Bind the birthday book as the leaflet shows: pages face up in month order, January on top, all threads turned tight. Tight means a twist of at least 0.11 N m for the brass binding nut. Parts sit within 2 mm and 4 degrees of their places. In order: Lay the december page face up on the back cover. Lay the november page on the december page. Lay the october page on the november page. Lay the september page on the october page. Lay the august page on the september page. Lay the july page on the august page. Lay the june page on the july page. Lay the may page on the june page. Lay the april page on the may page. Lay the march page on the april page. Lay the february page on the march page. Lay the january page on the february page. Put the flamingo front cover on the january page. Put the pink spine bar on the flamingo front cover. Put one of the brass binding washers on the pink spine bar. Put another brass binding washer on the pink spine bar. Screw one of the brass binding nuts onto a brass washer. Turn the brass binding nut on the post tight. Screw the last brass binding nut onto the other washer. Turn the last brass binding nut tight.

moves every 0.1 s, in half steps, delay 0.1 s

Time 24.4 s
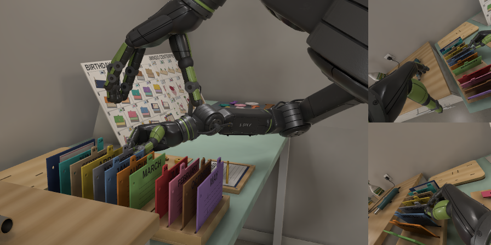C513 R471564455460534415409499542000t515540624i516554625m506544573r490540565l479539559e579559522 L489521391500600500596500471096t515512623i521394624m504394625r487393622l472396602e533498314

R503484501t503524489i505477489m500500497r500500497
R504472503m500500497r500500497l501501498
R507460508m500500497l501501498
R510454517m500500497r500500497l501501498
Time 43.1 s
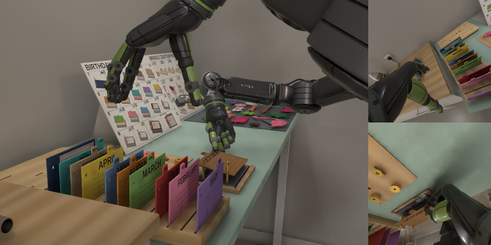C513 R522576502496531405529591529000t515537623i517557626m507545563r490543556l478542551e593545539 L489521391500600500596500471096t515512623i521394624m504394625r487393622l472396602e533498314

R504498507515500494500
R505496513520500491500e492474507
R508490518517500493500e499470510
R509478525510500497500e502468512
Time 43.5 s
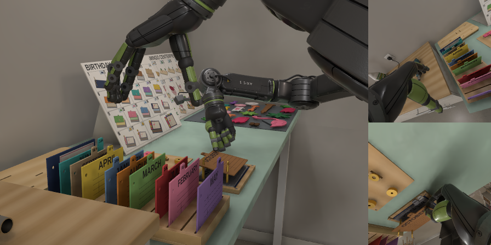C513 R523577503498540409533587537000t515538623i517557626m507545563r490543556l478542551e592542539 L489521391500600500596500471096t515512623i521394624m504394625r487393622l472396602e533498314

R510456522504500500500i499501499m500500501r500500501e504458516
R503434514502498503500t500498501i499502500m500500502r500499502l500500503e502450515
R486426496503494517500m500499507r500498506l500499503e496456509
R466432480507492533500t500498501m500499504r500499504l501498506e495474503
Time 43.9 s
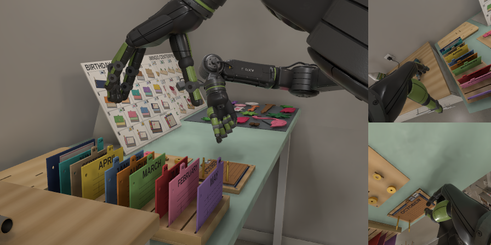C513 R524566508498545411532585542000t515537624i516558626m507545564r490542557l478542552e593533542 L489521391500600500596500471096t515512623i521394624m504394625r487393622l472396602e533498314

R451448470508490543500m500499507r500497504l501499503
R445466464508486551500t500499500m499500505r500498503l500500503
R444474462509486552500m499500505r500499503l500500502
R443476463509488552500
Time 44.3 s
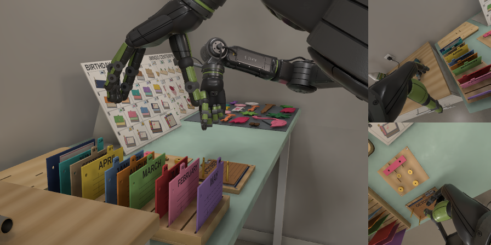C513 R512557502490549413498587549001t515536624i516559626m506544572r490539563l478540557e591530542 L489521391500600500596500471096t515512623i521394624m504394625r487393622l472396602e533498314

R444482465509488552500r500500502e493522492
R444488465509486552500r500501502l501500501
R444496465509486552500
R444498465509488552500l500499501
